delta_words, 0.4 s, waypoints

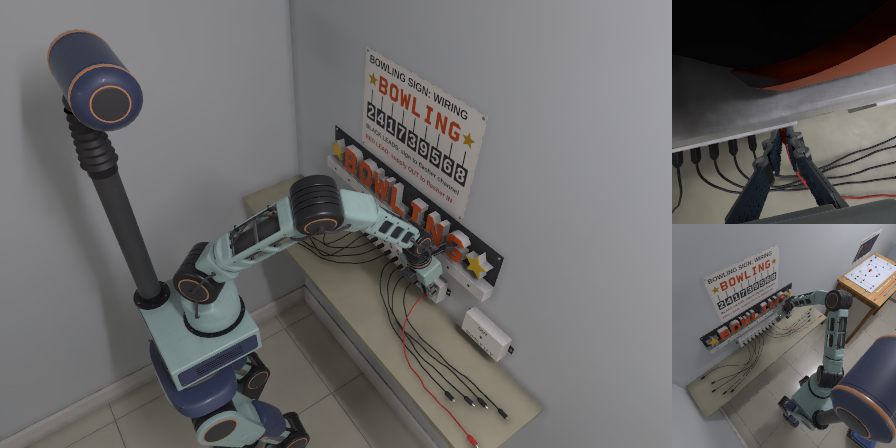R 268 1102 903, 27 94 21, 59 0 -81, 11. Base. Camera 1205, 0 68 73, 100 -1 0

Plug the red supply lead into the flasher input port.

R right 3 up 1 away 3 tipaway 1 tipright 1 open 11 B500500500
